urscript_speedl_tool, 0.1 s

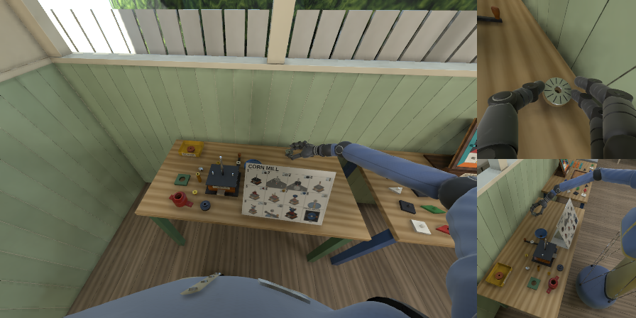R 365 804 803, -59 59 55, 58 -16 80, 51, tips 0 -33 179, 15 42 178, -15 38 184. Base. Camera 1614, 0 74 67, 100 1 0

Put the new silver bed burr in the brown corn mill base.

speedl(in_tool([0.199, -0.065, -0.160, -0.08, 0.00, 0.05]), a=5)
rq_move(195)
set_thumb([0.000, 0.000, 0.000])
set_index([0.000, 0.000, 0.000])
set_middle([0.000, 0.000, 0.000])
set_base([0.000, 0.000, 0.00])
